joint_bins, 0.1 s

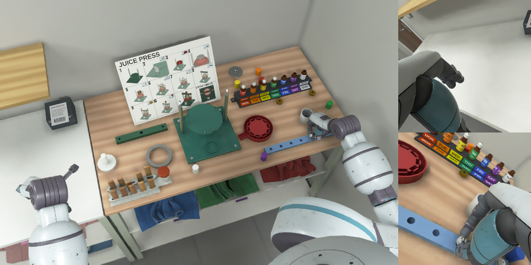R joints -39 19 68 110 47 -63 5, 70 -814 37, 0 0 -100, 63 -78 0, 1, tips 21 43 153, 24 76 155, 9 54 80. L joints 69 13 -48 85 27 -94 45, 808 -33 291, 0 0 -100, -100 0 0, 119, tips 21 14 152, 30 -130 154, 6 -130 154. Torso joints 570. Base. Camera 157 163 1406, 23 -48 -84, -91 -41 -1

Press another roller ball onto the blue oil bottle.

127 131 131 130 129 123 132 0 128 128 128 128 128 128 128 128 128 128 128 128 128 128 128 128 255 128 128 128 128 128 128 128 128 128 128 128 128 128
